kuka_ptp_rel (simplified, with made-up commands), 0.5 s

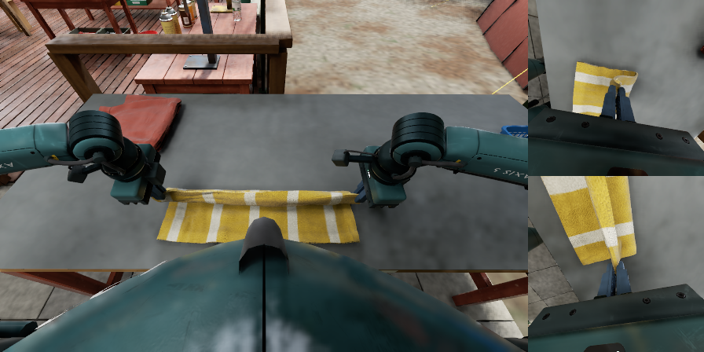R joints 72 61 -85 130 -113 84 -20, 373 -220 881, 18 -1 -98, 98 0 18, 5. L joints 83 65 -97 128 -110 76 -24, 381 243 878, 18 -1 -98, 98 0 18, 4. Torso joints 378. Base. Head 0 52. Camera 104 0 1299, 61 0 -79, 0 -100 0

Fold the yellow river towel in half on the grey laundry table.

R: PTP_REL {A1 -4.81, A2 2.44, A3 -3.13, A4 6.37, A5 -10.88, A6 -2.44, A7 5.65}
R: GRIP(0.0)
L: PTP_REL {A1 -4.46, A2 3.35, A3 -3.14, A4 6.30, A5 -11.46, A6 -3.14, A7 6.05}
L: GRIP(0.0)
